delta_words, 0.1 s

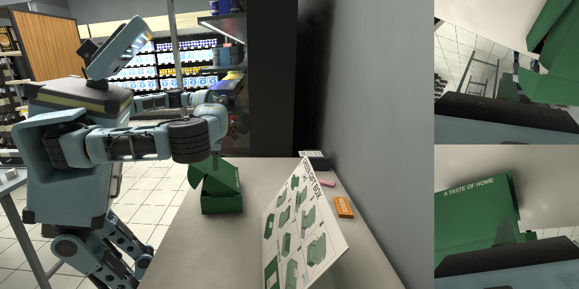R -35 411 838, -3 100 0, -4 0 -100, 0. L -82 400 1137, -52 85 -11, 8 -8 -99, 0. Base. Camera 604, -3 35 94, 100 7 0

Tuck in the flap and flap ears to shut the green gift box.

R right 2 up 14 near 39 tipleft 7 L left 10 up 5 tipaway 5 cw 6 tipleft 1 B500500500
